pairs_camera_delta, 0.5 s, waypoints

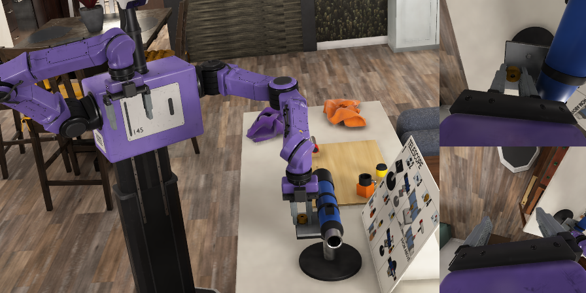R -242 -75 1660, 12 90 43, 88 -29 38, 94. L 227 198 1662, 12 90 42, 99 -6 -15, 28. Base. Camera 1064, -12 -90 -43

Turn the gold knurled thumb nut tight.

R: position x=+0 y=+0 z=+0 | L: position x=+0 y=+0 z=+0 rotation rx=+8.5 ry=+60.9 rz=+27.6 grip=-27 | base forward=+0 left=+0 turn_left=+0.0
